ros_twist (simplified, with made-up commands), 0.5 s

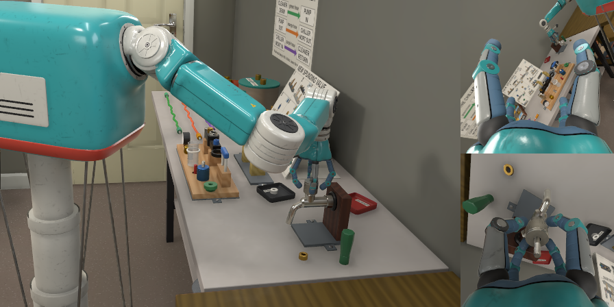R 206 -610 1035, 1 0 -100, 98 21 1, 43, tips 0 -29 123, 28 0 123, 0 28 123, -28 0 123. L 438 186 1301, -18 -98 -7, -98 18 -4, 126, tips 0 73 123, 73 0 123, 0 -73 123, -73 0 123. Base. Camera -998 -710 1561, 90 24 -36, 27 -96 5

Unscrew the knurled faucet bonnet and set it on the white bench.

right_twist: {linear: {x: 0.000, y: 0.000, z: 0.000}, angular: {x: 0.00, y: 0.00, z: 0.00}}
right_gripper: {position: 0.030}
right_thumb: {thumb_x: 0.000, thumb_y: 0.018, thumb_z: 0.000}
right_index: {index_x: -0.014, index_y: 0.000, index_z: 0.000}
right_middle: {middle_x: 0.000, middle_y: -0.011, middle_z: 0.001}
right_ring: {ring_x: 0.018, ring_y: 0.000, ring_z: 0.000}
left_twist: {linear: {x: 0.000, y: 0.000, z: 0.000}, angular: {x: 0.00, y: 0.00, z: 0.00}}
left_gripper: {position: 0.126}
left_thumb: {thumb_x: 0.000, thumb_y: 0.000, thumb_z: 0.000}
left_index: {index_x: 0.000, index_y: 0.000, index_z: 0.000}
left_middle: {middle_x: 0.000, middle_y: 0.000, middle_z: 0.000}
left_ring: {ring_x: 0.000, ring_y: 0.000, ring_z: 0.000}
cmd_vel: {linear: {x: 0.000, y: 0.000}, angular: {z: 0.000}}
